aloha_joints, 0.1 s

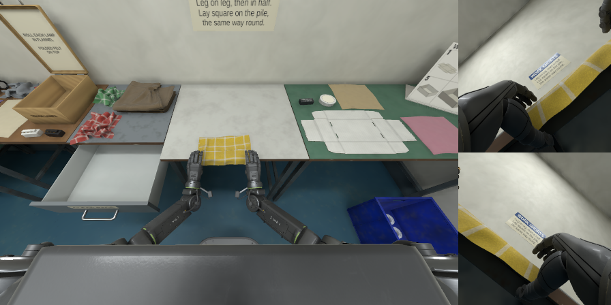R joints 4 17 -48 76 -120 -55 138, 498 -85 778, 94 8 -34, 34 4 94, 62, tips 13 2 105, 18 76 106, 3 76 105, -11 77 102, -24 78 91. L joints 2 20 -43 74 -124 -53 145, 504 132 766, 93 -8 -35, -34 4 -94, 62, tips 13 -2 105, 18 -76 106, 3 -77 105, -11 -77 102, -23 -78 91. Torso joints 731. Base. Head 0 56. Camera 123 0 1389, 56 0 -83, 0 -100 0
[0.036, 0.354, -0.753, 1.286, -2.170, -0.933, 2.536, 0.77, 0.013, -0.002, 0.105, 0.018, -0.076, 0.106, 0.003, -0.077, 0.105, -0.011, -0.077, 0.102, -0.023, -0.078, 0.091, 0.064, 0.304, -0.842, 1.319, -2.087, -0.960, 2.402, 0.77, 0.013, 0.002, 0.105, 0.018, 0.076, 0.106, 0.003, 0.076, 0.105, -0.011, 0.077, 0.102, -0.024, 0.078, 0.091, 0.731, 0.000, 0.000, 0.000, -0.003, 0.978]

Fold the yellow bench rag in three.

[0.020, 0.361, -0.754, 1.305, -2.171, -0.947, 2.537, 0.52, 0.013, -0.013, 0.105, 0.018, -0.067, 0.106, 0.003, -0.065, 0.105, -0.011, -0.065, 0.102, -0.023, -0.066, 0.092, 0.053, 0.310, -0.842, 1.333, -2.087, -0.962, 2.396, 0.52, 0.013, 0.012, 0.105, 0.018, 0.065, 0.106, 0.003, 0.064, 0.105, -0.011, 0.066, 0.102, -0.024, 0.066, 0.092, 0.731, 0.000, 0.000, 0.000, -0.005, 0.978]
